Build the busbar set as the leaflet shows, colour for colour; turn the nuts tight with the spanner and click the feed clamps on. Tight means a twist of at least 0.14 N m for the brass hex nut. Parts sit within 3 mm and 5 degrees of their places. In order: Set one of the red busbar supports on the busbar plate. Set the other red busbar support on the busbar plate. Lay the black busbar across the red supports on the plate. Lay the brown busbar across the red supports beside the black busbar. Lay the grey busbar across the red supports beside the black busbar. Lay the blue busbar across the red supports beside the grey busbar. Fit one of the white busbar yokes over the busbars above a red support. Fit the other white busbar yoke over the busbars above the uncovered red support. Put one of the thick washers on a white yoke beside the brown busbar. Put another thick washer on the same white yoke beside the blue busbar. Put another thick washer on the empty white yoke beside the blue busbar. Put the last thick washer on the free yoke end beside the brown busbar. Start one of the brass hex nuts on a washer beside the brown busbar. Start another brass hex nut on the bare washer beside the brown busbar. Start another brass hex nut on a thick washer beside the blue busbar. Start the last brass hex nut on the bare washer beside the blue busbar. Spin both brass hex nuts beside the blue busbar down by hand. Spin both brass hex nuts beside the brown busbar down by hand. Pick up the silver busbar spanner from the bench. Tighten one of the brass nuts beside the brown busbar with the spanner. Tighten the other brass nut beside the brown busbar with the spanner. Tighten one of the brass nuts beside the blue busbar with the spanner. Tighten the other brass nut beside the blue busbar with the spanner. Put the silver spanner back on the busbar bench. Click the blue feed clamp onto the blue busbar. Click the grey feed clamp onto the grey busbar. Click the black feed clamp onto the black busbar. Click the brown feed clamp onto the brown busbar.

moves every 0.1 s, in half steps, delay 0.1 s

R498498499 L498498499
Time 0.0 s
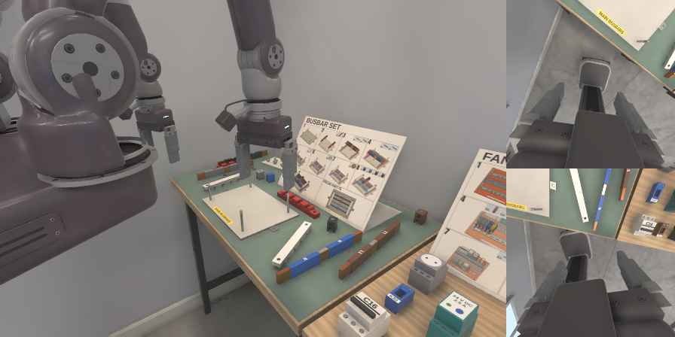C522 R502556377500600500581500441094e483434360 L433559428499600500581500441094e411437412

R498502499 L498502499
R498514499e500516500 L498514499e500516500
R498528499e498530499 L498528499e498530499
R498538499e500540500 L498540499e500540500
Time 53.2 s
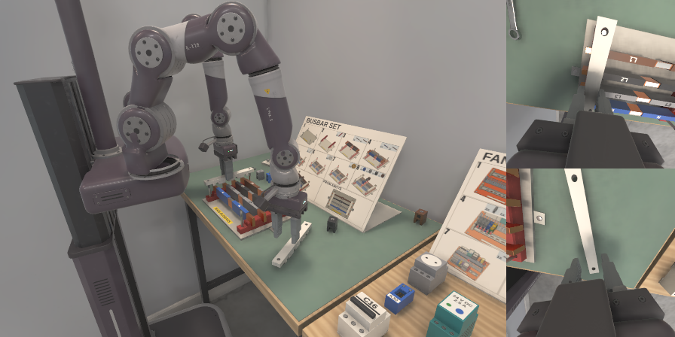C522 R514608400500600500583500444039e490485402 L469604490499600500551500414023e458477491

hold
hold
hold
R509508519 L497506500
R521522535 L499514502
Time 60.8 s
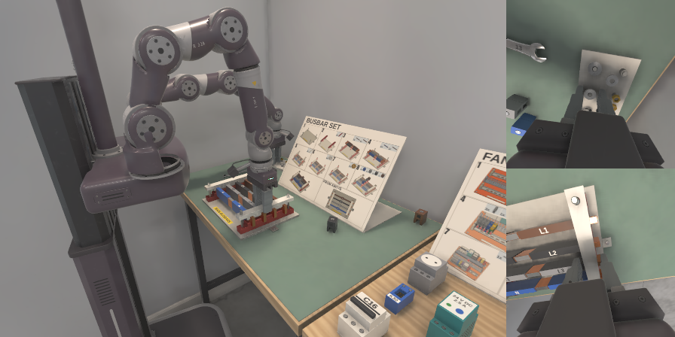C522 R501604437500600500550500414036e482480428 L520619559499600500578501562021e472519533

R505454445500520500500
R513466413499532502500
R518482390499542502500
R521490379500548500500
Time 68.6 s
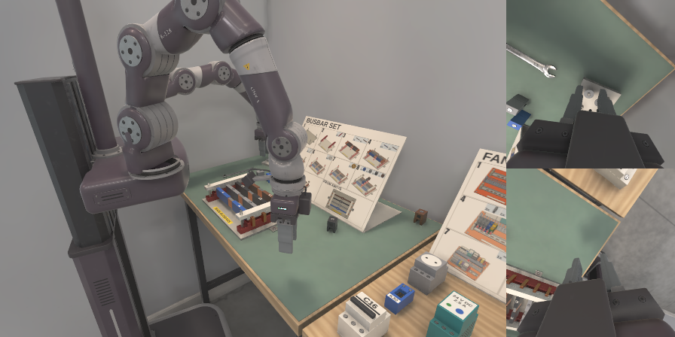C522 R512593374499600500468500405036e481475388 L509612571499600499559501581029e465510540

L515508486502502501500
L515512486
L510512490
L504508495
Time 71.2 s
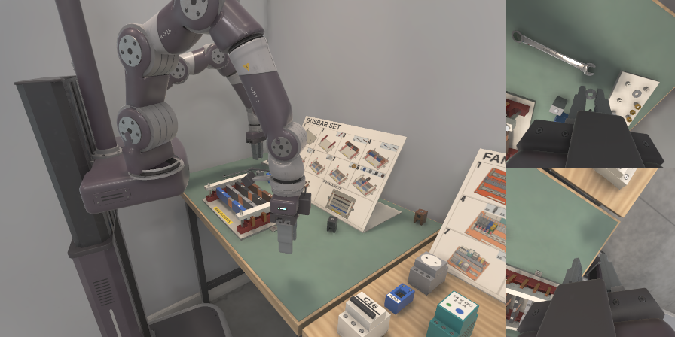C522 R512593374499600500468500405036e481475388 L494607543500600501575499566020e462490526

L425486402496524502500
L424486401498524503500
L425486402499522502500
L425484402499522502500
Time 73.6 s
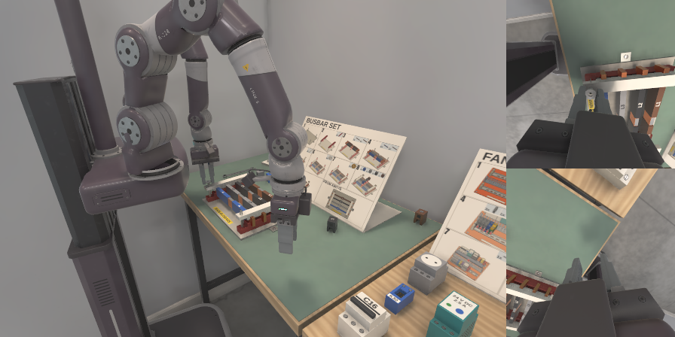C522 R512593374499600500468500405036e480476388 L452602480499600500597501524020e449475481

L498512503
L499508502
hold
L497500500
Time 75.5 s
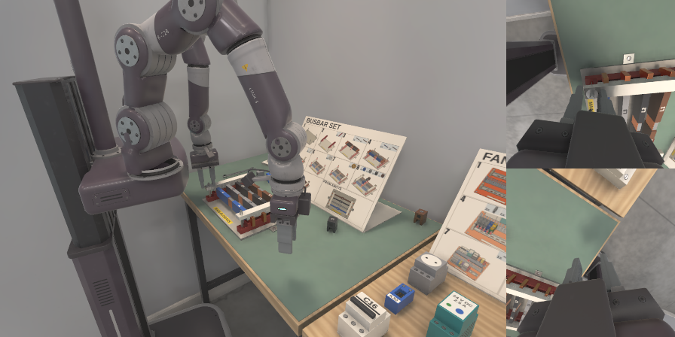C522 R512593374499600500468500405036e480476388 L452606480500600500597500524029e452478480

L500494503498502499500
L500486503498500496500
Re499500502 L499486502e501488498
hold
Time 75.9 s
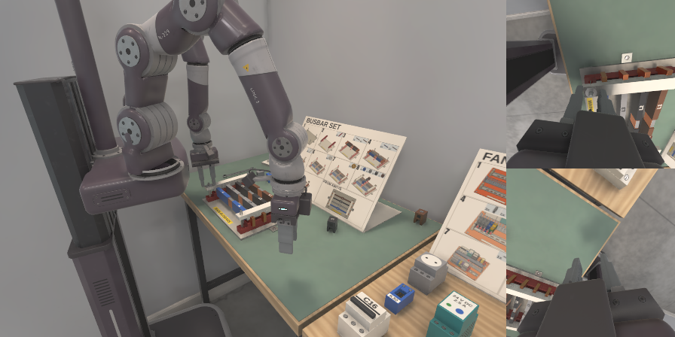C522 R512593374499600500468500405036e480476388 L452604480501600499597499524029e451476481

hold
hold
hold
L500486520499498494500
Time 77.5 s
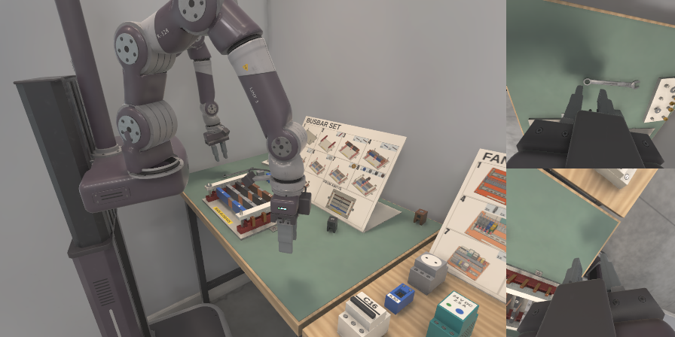C522 R512593375499600500468500405036e480476388 L460602541509599506587489547029e444476529

L503496534498496503500
L500498537498496503500
L499500539496496505500
L500504534494496505500
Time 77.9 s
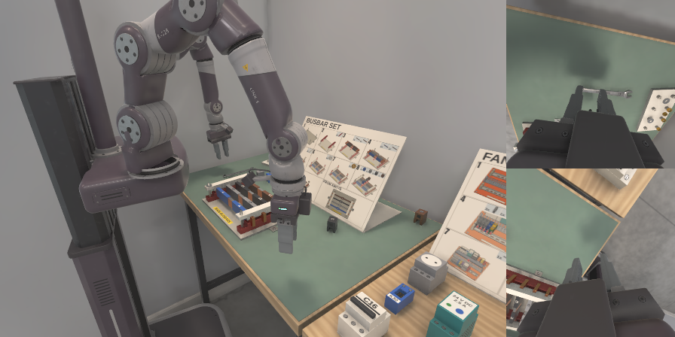C522 R512593374499600500468500405036e480476388 L460603549504600504586494551029e445477534

L500514534490496507500
L499518529491496509500
L498510516496498505500
hold
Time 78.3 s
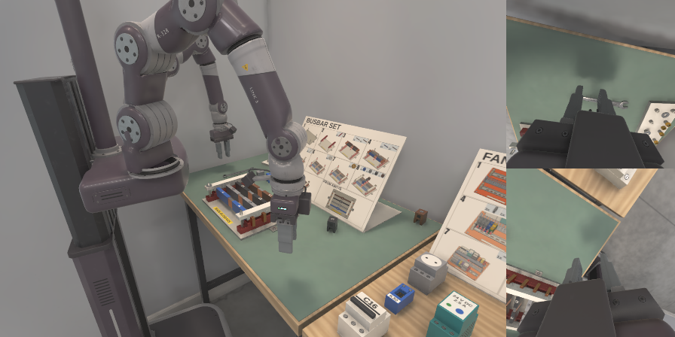C522 R512593375499600500468500405036e480476388 L461606554500600499585500553029e446481539

hold
L497498498500500500500
hold
B500500497
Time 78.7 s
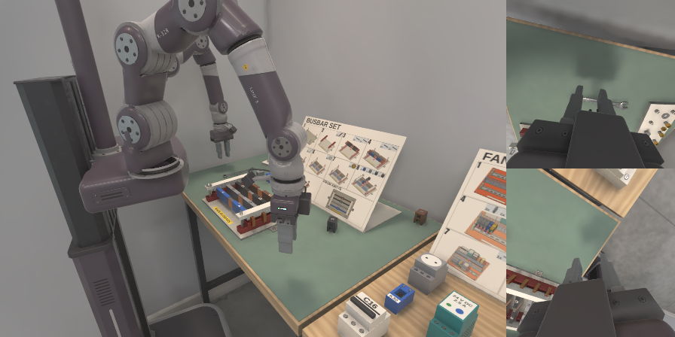C522 R512593374499600500468500405036e480476388 L461606554500600499585500553029e446481540

B501500487
B502501471
B503501456
B504501444
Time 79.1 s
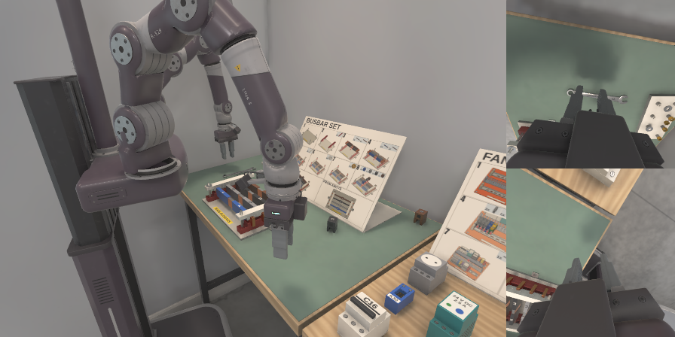C522 R506593367499600500460500408036e476476383 L470606550500600499589500545029e454481536

B505501437
B504502435
B504501439
B504501449
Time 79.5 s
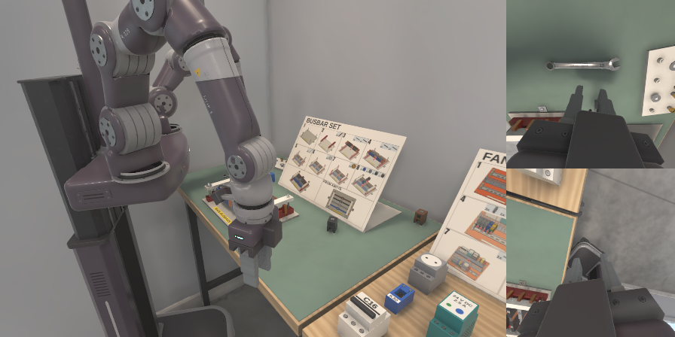C522 R491593350499600501444500417036e464476372 L490606536500600499596501527029e472481527

B503501461
B501501476
hold
hold
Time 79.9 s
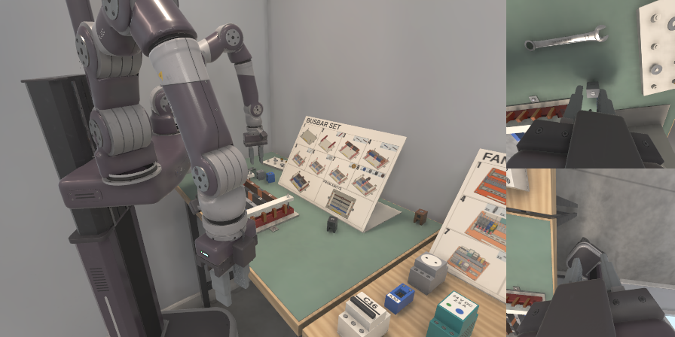C522 R484593344499600501437500422036e458476368 L498606530500600499598501520029e479481522

hold
hold
hold
L509484519500498500500
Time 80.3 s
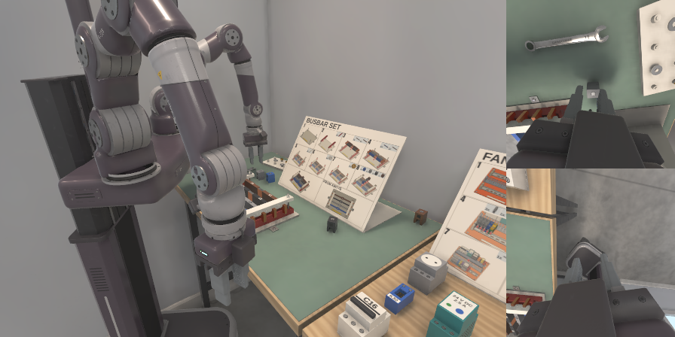C522 R484593344499600500437500422036e458476368 L498606530500600499598501520029e479481522

L520474541500494500500
L533490571500490500500
L546510597500486500500
L554522610500486500500
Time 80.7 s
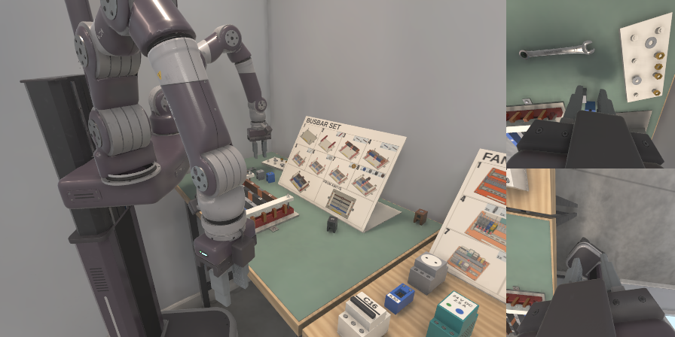C522 R484593344499600501437500422036e458476368 L505604545499600499596501527029e478484529

L555524611501486498500
L552524609503486500500
L547524598503486500500
L537528576501488498500
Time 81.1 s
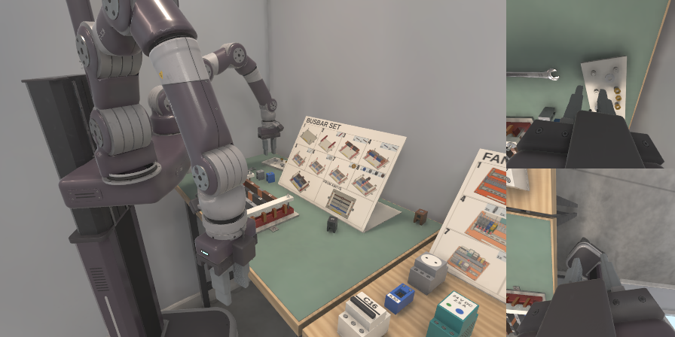C522 R484593344499600500437500422036e458476368 L517610568499600498593502537029e481500541

L522528548
L511516523504498498500
L502504504
hold
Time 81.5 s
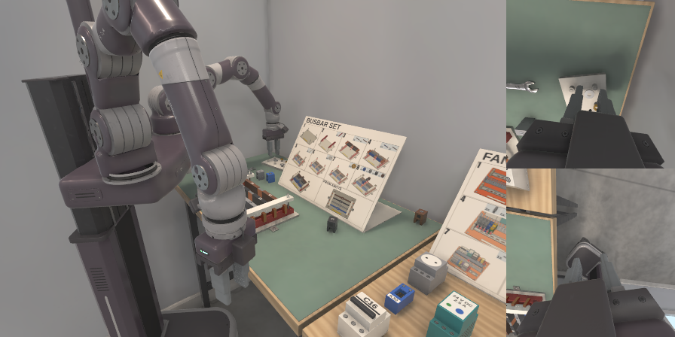C522 R484593344499600500437500422036e458476368 L521614575499600499592501540029e482507544

hold
hold
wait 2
L500498497
hold
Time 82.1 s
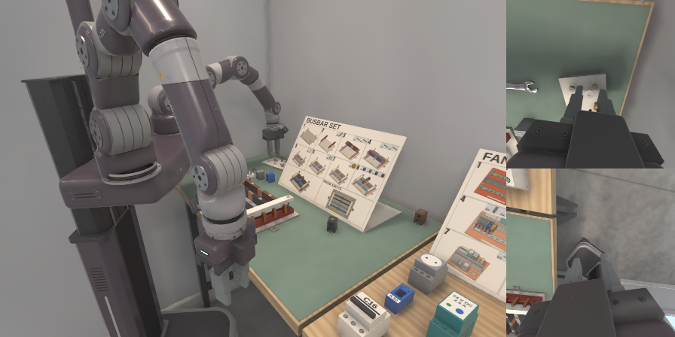C522 R484593344499600500437500422036e458476368 L521614574500600500592500540029e482507544

hold
hold
L504502491
L508506481
L507508480500498500500
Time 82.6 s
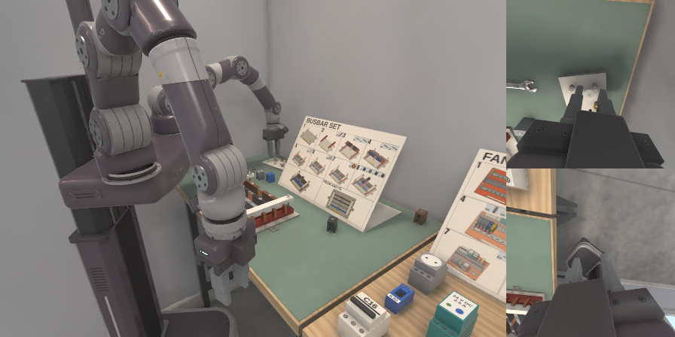C522 R484593344499600500437500422036e458476368 L522615572500600500592500540029e483507543

L503510485
L500508493
L498504499
L497506500
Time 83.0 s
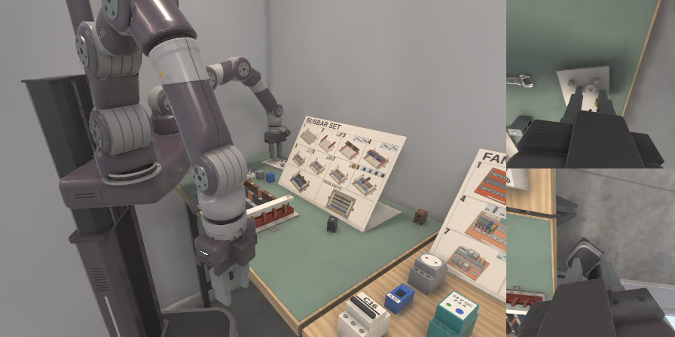C522 R484593344499600500437500422036e458476368 L522617570499600500591501541029e484508542

L498512499
L498516499
L500514500
hold
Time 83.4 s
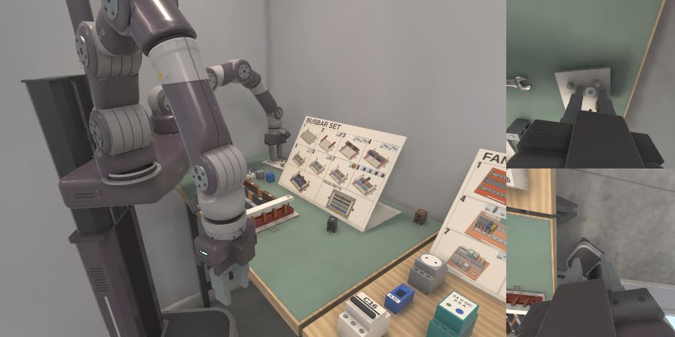C522 R484593344499600500437500422036e458476368 L522620570499600500591501541029e485511542

L498500499
hold
L498498499500500500471
hold
hold
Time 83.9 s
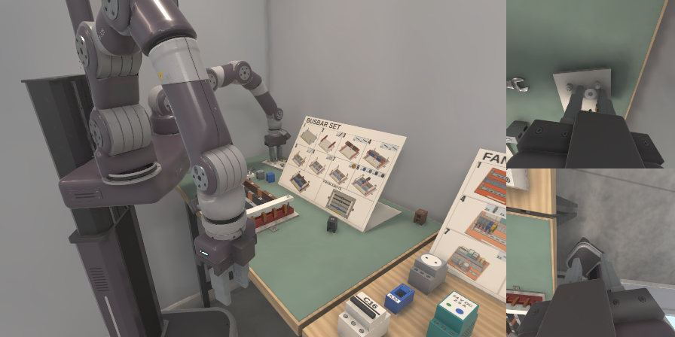C522 R484593344499600500437500422036e458476368 L523621570499600500591501541019e485511542

hold
L497496500
L497480500
L498462496
L491450471500504500500
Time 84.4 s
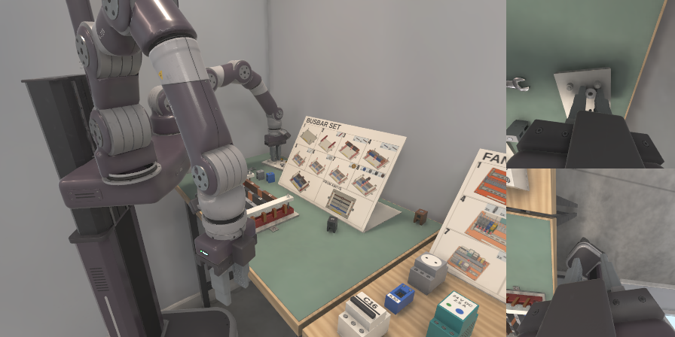C522 R484593344499600500437500422036e458476368 L522618570500600500591500541019e484508542

L484448444499508502500
L475458415499512502500
L470474395499516502500
L467482385499516502500
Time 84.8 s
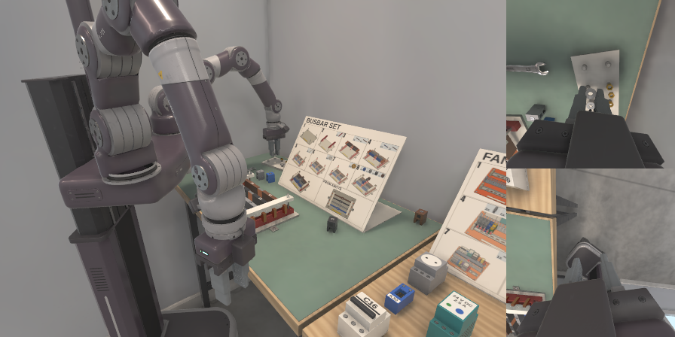C522 R484593344499600500437500422036e458476368 L519608556500600500594500534019e483493532

L467482382497518500500
L465482381497518500500
L464484383497516500500
L466484384499516502500
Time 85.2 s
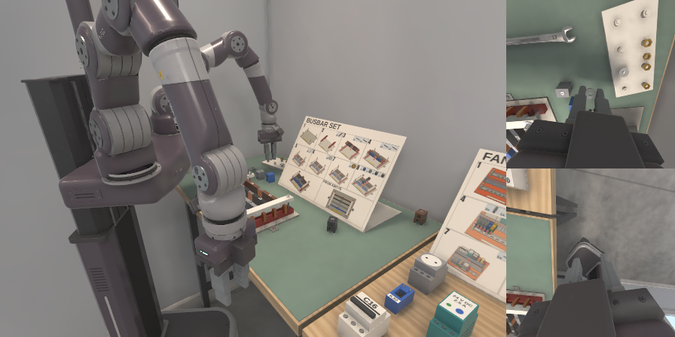C522 R484593344499600500437500422036e458476368 L512604531500600500598500521019e483483517

L466482384499518502500
L466482384497518500500
L466484384497516500500
L467488382497516500500
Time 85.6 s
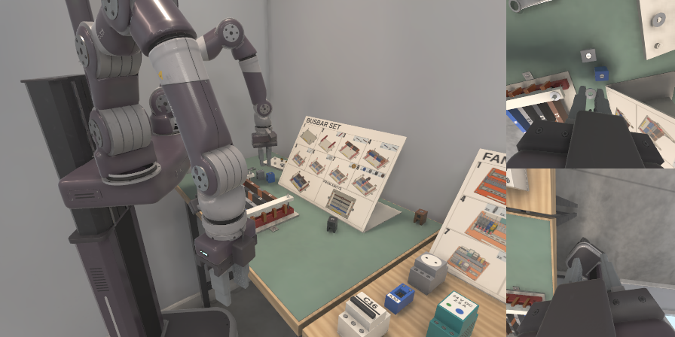C522 R484593344499600500437500422036e458476368 L505601505500600501600500509019e480477500

L466492384497518500500
L467496382499518502500
L467496382499518502500
L466496384497516500500
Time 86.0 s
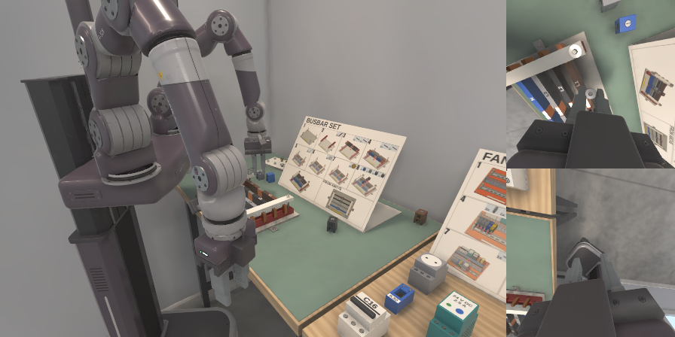C522 R484593344499600500437500422036e458476368 L497599477500600502600500494019e476475482

L466496384497516500500
L465496381496518502500
L466498384496518502500
L466498389497516500500
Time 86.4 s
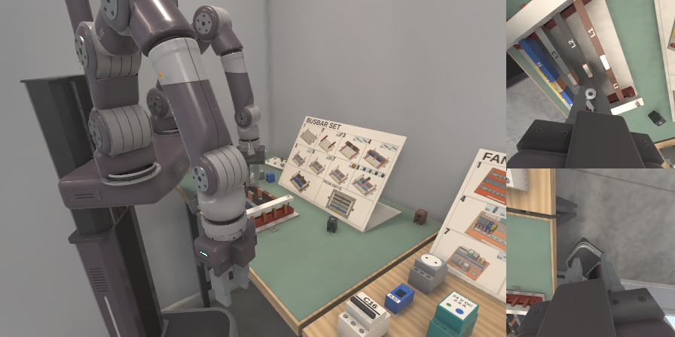C522 R484593344499600500437500422036e458476368 L491598455500600501598501483019e470475465

L469500396497514500500
L476510421497512500500
L484518451497508500500
L492512477
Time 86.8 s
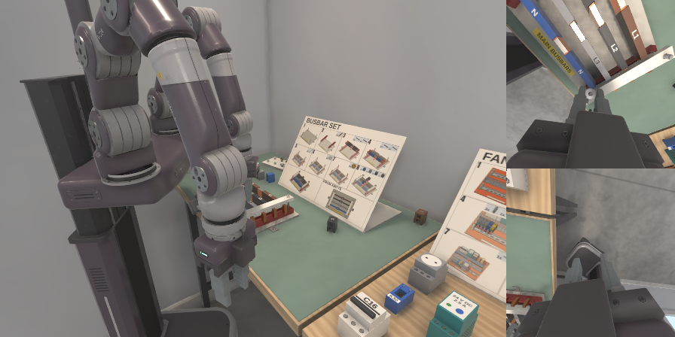C522 R484593344499600501437500422036e458476368 L486600435500600501596500473019e466479454

hold
hold
hold
hold
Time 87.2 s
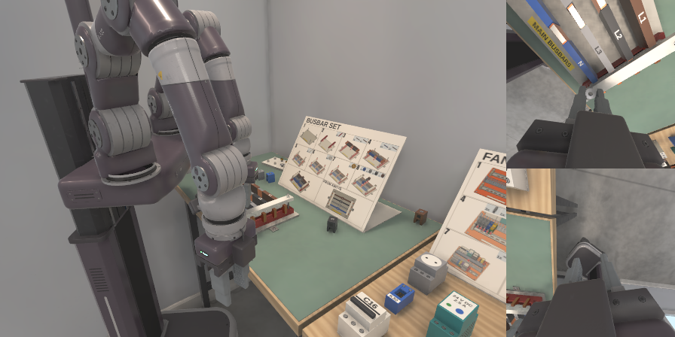C522 R484593344499600501437500422036e458476368 L485601433500600500596500472019e466479453

hold
hold
L498500503
hold
L498498503
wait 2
L494500491
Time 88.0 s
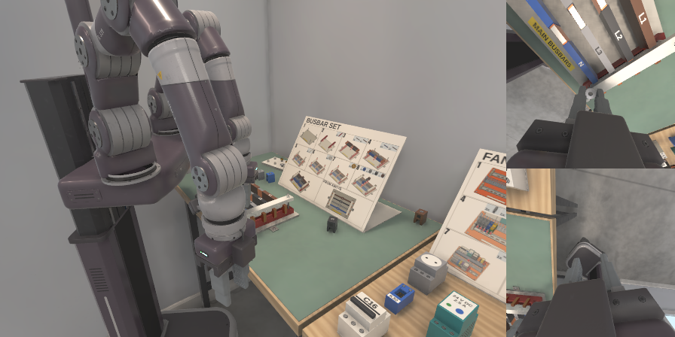C522 R484593344499600501437500422036e458476368 L485601433500600500596500472019e466479453

L491500479502502501500
L490500476
L494502481
L496502492
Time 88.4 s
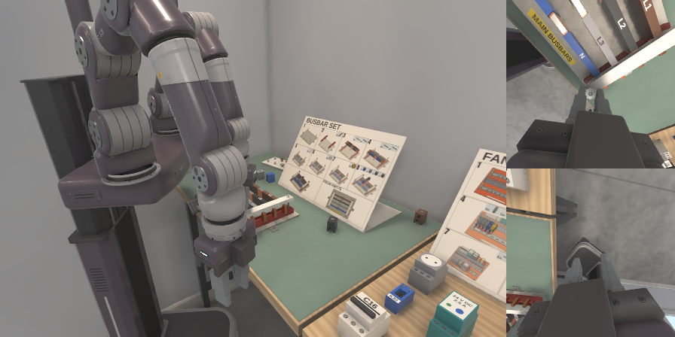C522 R484593344499600501437500422036e458476368 L484602428499600501596501472019e464481450

L497502500
L499508502
L499512502
L497508500
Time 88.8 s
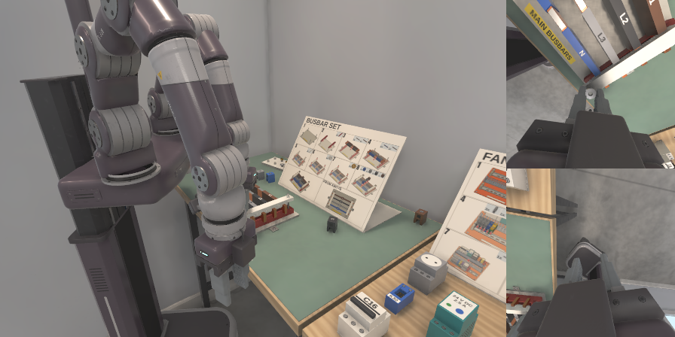C522 R484593344499600501437500422036e458476368 L484604428499600501596501472019e465482449

hold
hold
hold
L499506502
L499512502
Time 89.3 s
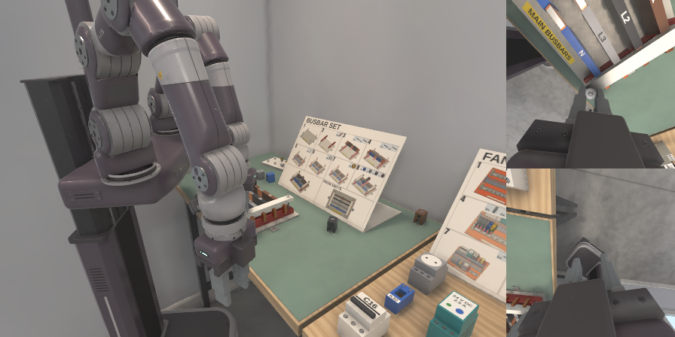C522 R484593344499600501437500422036e458476368 L484604428499600501596501472019e465483449

hold
L499500502500500500510
hold
hold
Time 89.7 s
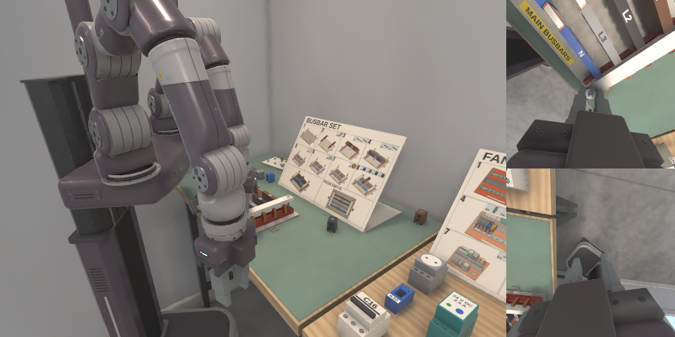C522 R484593344499600501437500422036e458476368 L484606428499600501596501472029e466484448

hold
L498496503
L498482503
L498466506
L506454526500490500500
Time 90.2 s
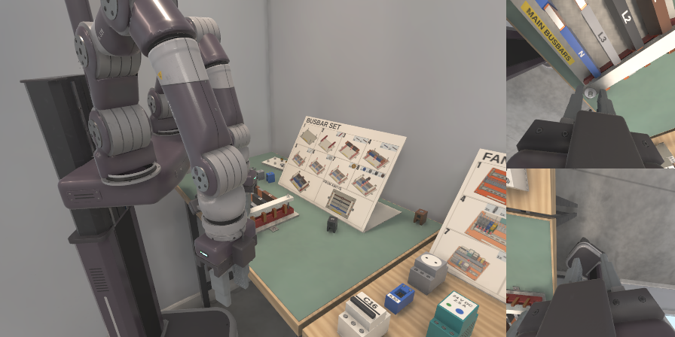C522 R484593344499600501437500422036e458476368 L484603428499600501596501472029e465481450

L516454553501480498500
L523468584501470498500
L532482607500460500500
L536490615500456500500
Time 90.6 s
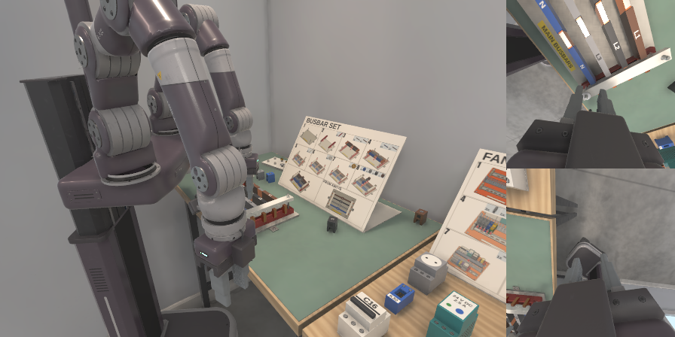C522 R484593344499600501437500422036e458476368 L488595442500600501599501489029e467473463

Re499500502 L536492615502456501500e534484566
Re498502503 L536490615503456500500e531486567
L535490619503456500500
L533492618503456500500
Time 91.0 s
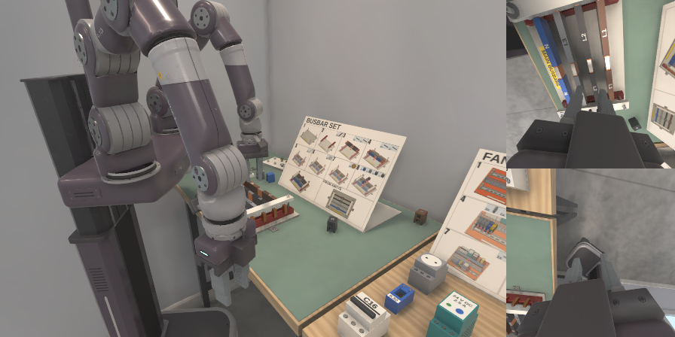C522 R484593344499600501437500422036e458476368 L497593470499600500596501527029e473470479

L533490618503456500500
L534490616503456500500
L534490616503456500500
L536490617504456498500
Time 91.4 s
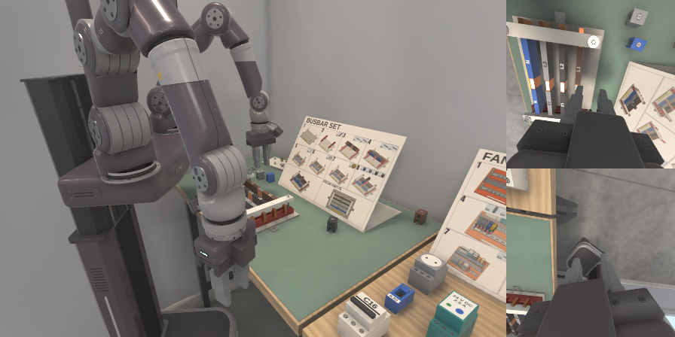C522 R484593344499600501437500422036e458476368 L504591491498600499584502554029e475470495

L536492617503456500500
L536492617503456500500
L533492618503456500500
L533492618503456500500
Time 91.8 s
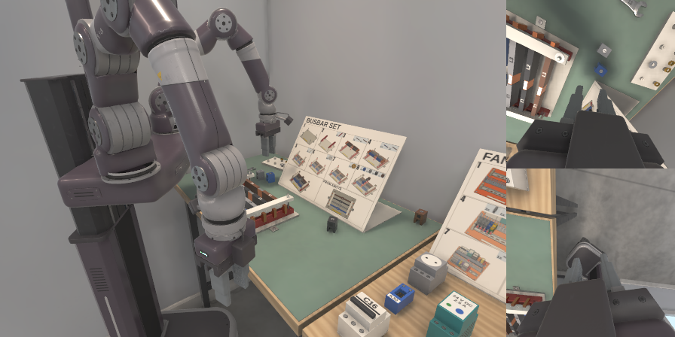C522 R484593344499600501437500422036e458476368 L513589516499600499562501579029e477473510

L536496617503456500500
L531524604503460500500
L527556589501466498500
L522578572501474498500
